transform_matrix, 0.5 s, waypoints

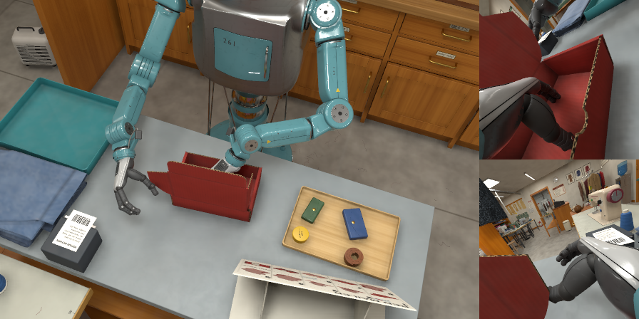R 713 -106 116, 28 85 -45, 95 -32 -1, 60, tips 15 9 124, 21 84 125, 4 85 125. L 553 52 16, 2 -1 -100, -83 56 -3, 86, tips 14 6 124, 21 -96 126, 4 -96 125. Base. Camera 1305 332 1337, -55 -15 -82, -31 95 3
right matrix: 0.151 0.949 0.278 0.713 0.420 -0.316 0.851 -0.106 0.895 -0.012 -0.446 0.116; gripper: 0.060; thumb: 0.015 0.009 0.124; index: 0.021 0.084 0.125; middle: 0.004 0.085 0.125
left matrix: -0.564 -0.826 0.025 0.553 -0.826 0.564 -0.008 0.052 -0.007 -0.025 -1.000 0.016; gripper: 0.086; thumb: 0.014 0.006 0.124; index: 0.021 -0.096 0.126; middle: 0.004 -0.096 0.125
base: 0.000 0.000 0.000

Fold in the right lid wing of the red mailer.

right matrix: 0.155 0.948 0.276 0.677 0.421 -0.316 0.850 -0.109 0.894 -0.015 -0.449 0.120; gripper: 0.061; thumb: 0.015 0.008 0.125
left matrix: -0.556 -0.830 0.051 0.551 -0.831 0.555 -0.031 0.055 -0.002 -0.060 -0.998 -0.001; gripper: 0.071; thumb: 0.018 -0.008 0.126; middle: 0.005 -0.096 0.125
